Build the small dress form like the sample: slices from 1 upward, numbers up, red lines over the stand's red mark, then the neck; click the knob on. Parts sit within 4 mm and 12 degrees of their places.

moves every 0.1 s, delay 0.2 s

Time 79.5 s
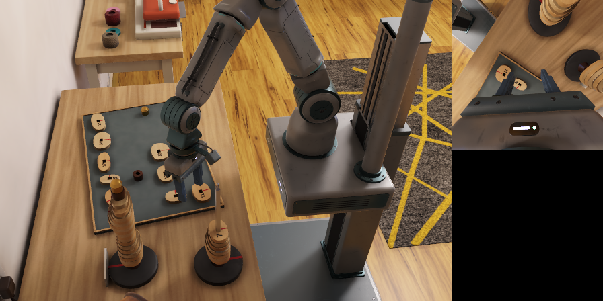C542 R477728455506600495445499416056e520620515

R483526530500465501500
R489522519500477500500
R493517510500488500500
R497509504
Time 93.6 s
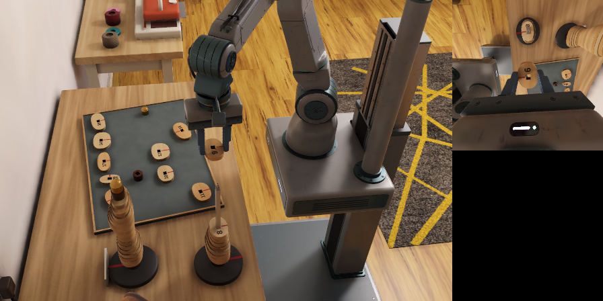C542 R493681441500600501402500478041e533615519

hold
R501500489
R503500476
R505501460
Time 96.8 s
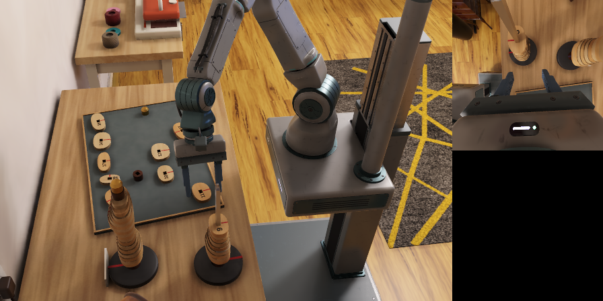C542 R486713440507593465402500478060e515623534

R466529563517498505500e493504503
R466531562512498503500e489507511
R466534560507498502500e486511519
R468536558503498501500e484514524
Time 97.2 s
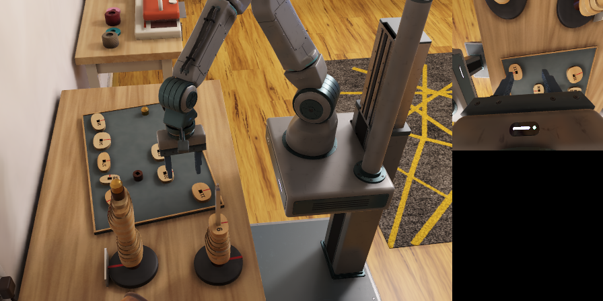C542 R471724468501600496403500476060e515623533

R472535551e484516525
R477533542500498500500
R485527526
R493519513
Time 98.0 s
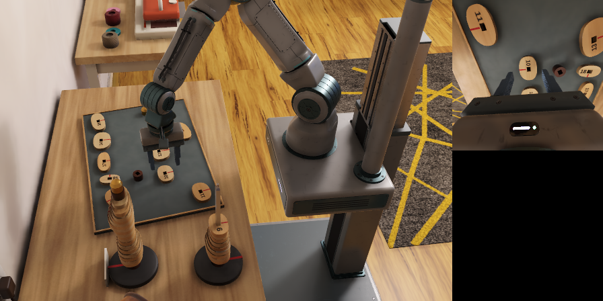C542 R456745496500600500404500472060e504633546

R500500500
R500501500
R500508499
R500515498
R500519499
R500518500
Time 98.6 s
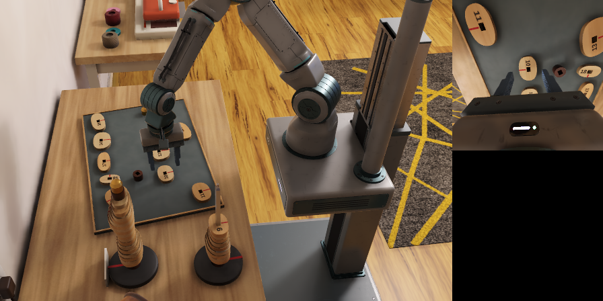C542 R456746496500600500404500472060e504633545

R500514500e491507501
R500509500
R500504500
hold
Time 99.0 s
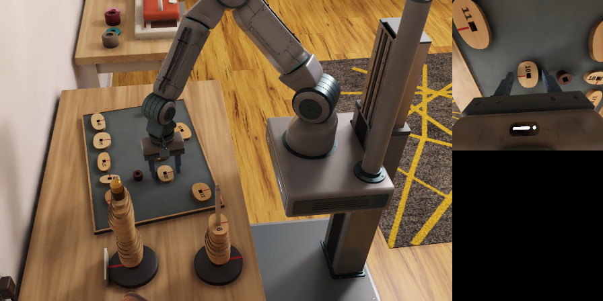C542 R456754496500600500404500472060e500636544

R500500500
R500500501500500500479
hold
R500500500
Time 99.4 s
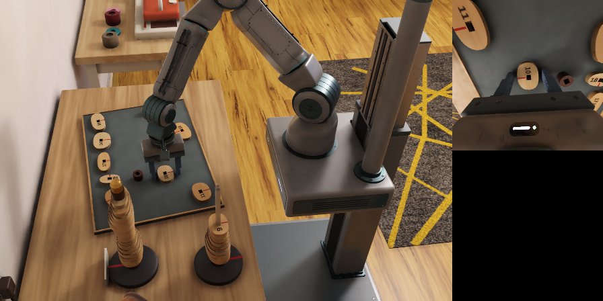C542 R456755496500600500404500472060e499637545

hold
hold
hold
R500489500
R500476499
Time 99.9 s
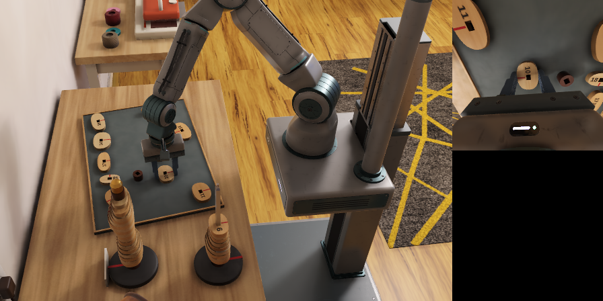C542 R456755496500600500404500472044e499637545

R503457495e524480502
R508444490500501500500e532475499
R513435483e537473494
R517434476e537474488
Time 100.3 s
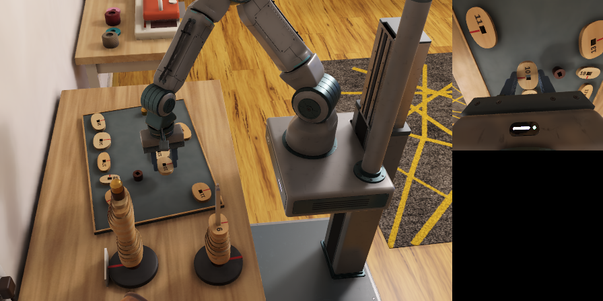C542 R456743494500600500404500472044e504632545

R519436471501501500500e536477484
R522438468e534480482
R524440466500501499500e531483481
R525442463500501499500e528485480
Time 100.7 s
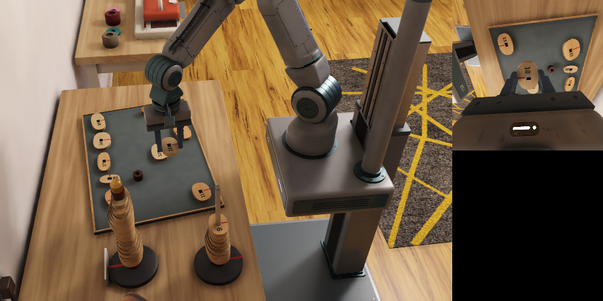C542 R462719486499600500404499473044e519622541

R527445459500502499500e524488479
R530449455e518492479
R534458451e510496480
R535468448500501500500e501499480
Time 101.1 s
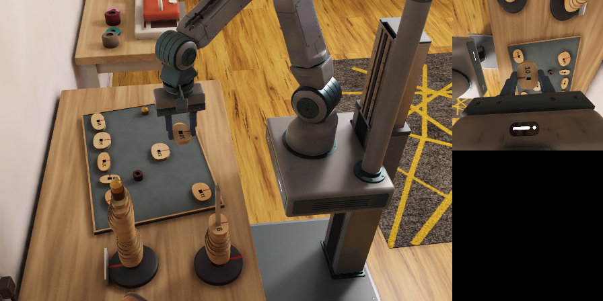C542 R473692469500600500403500475044e531615533

R534482449500502500500e493502481
R530494455e488504483
R522500467499501499500e489504487
R514500479e493503491
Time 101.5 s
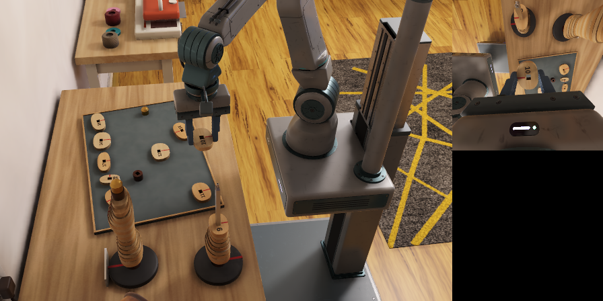C542 R487681448500600501403500477044e533614524

R507500490e496501496
Re499500499
R500500500
hold
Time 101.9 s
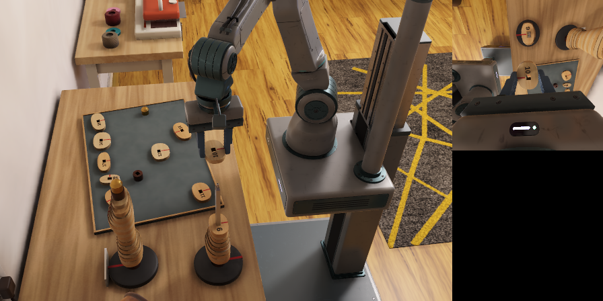C542 R493681440500600500403500478044e530616520

R500499498
R501499489
R503500477
R505501462e474514476
R506503455e472517469
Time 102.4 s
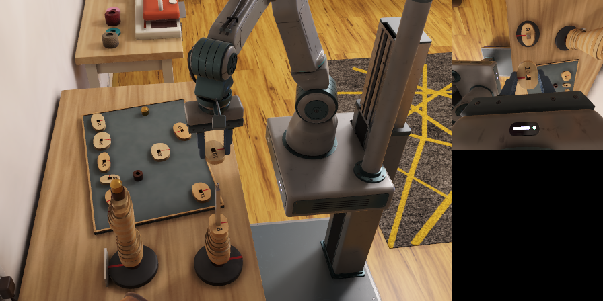C542 R493681440500600500403500478044e528616519

R505507463e479515473
R503511478e488509484
R501513492e494505495
R500513498e497502500
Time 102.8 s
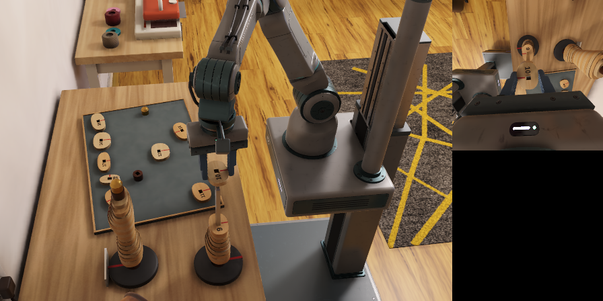C542 R495683423501600501403501478044e518622508

R500514500498500500500e498500504
R500514501495500499500
R500518501487500497500
R500524500478500495500
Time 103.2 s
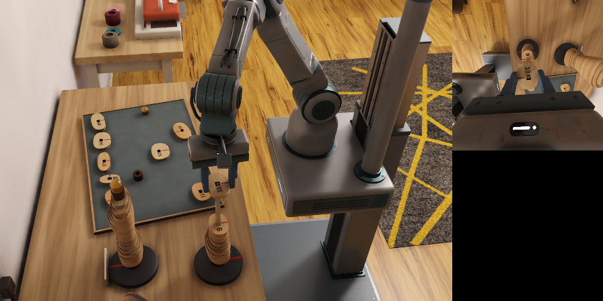C542 R495688421500600500403500478044e516623507

R501534500469500492500e502495544
R500541500465500492500
R500543500474500494500
R499541501
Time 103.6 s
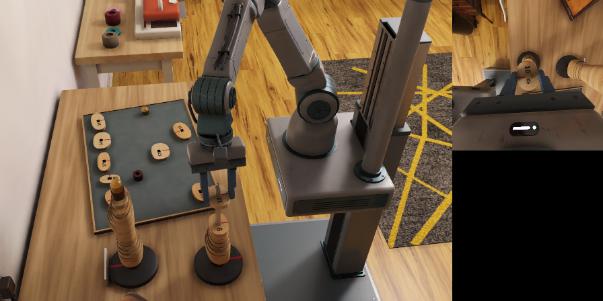C542 R495698421507596472403500478044e517621519

R500532501498500499500
R500520500501500500515
R500508500
R500503500
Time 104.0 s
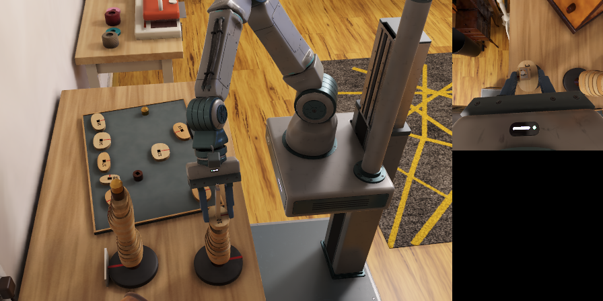C542 R495715421511586451403500478044e510626526

hold
hold
hold
R498492506
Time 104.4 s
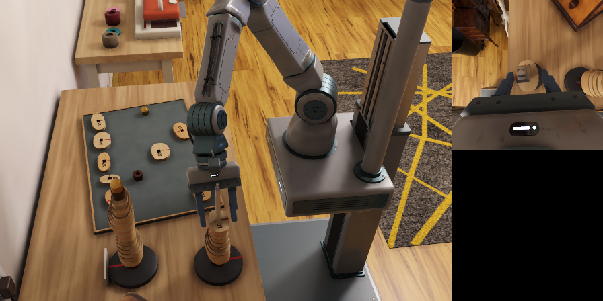C542 R495717421511587451403500478059e509626525

R497485514501500501500
R493483532508500502500e519489517
R490489548516499504506e526486512
R487505558525497506500e526486499
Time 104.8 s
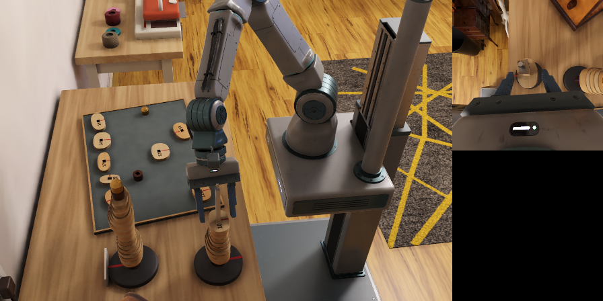C542 R494714423511587452402500478059e511625528

R487521561529495507500e519489487
R487533559527495507500e508495487
R486539559521495506500e500499494
R487543558513494504500e495503504
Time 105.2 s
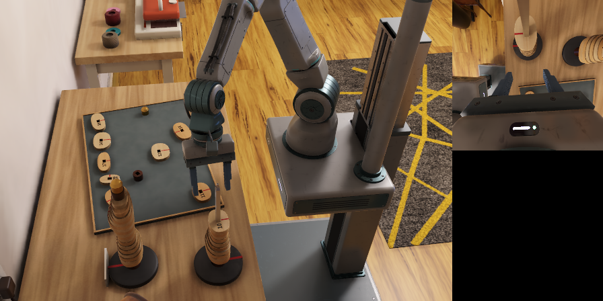C542 R490715445505598479403500474065e521620529

R488545554506494502500e491506513
R490543546502495501500e487508515
R492538536500496500500
R495529521
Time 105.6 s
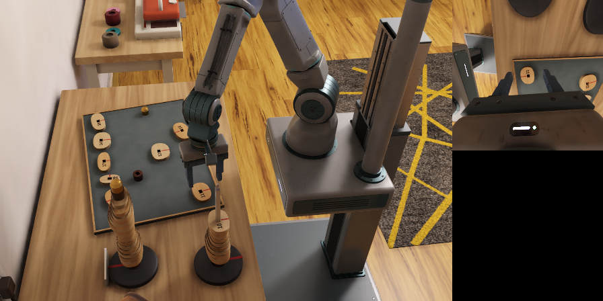C542 R485732468500600500406500467065e519620530

R498520510
R500510503
hold
hold
